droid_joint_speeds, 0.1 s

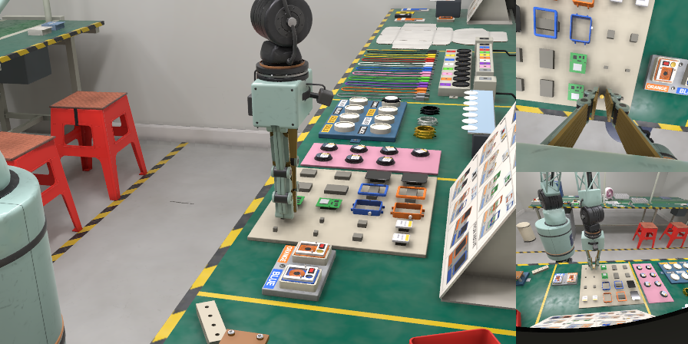R joints 55 37 133 0 10 35, 346 -451 841, 0 0 -100, -100 0 0, 18. Torso joints 113. Camera -788 -753 1371, 89 28 -37, 28 -96 -4

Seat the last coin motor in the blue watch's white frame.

[0.00, 0.03, -0.01, 0.00, -0.01, 0.00, 0.90, 0.000]
